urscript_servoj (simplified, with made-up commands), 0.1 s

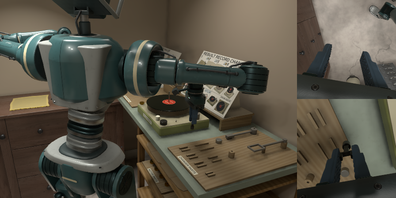R joints 80 80 -95 129 -101 80 -75, 327 -321 118, 0 0 -100, 83 57 0, 20. L joints 128 85 -116 132 -79 97 -20, 309 330 252, 1 0 -100, -92 -39 0, 50. Torso joints 492. Base. Camera -667 -520 583, 87 36 -35, 39 -92 1
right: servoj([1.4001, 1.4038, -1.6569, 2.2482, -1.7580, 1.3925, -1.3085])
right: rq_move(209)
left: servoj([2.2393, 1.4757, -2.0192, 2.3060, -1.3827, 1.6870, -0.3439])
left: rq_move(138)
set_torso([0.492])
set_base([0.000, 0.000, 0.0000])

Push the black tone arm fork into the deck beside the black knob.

right: servoj([1.4411, 1.1876, -1.6727, 2.1544, -1.7371, 1.4154, -1.2718])
right: rq_move(255)
left: servoj([2.2358, 1.4769, -2.0223, 2.3071, -1.3868, 1.6827, -0.3444])
set_torso([0.494])
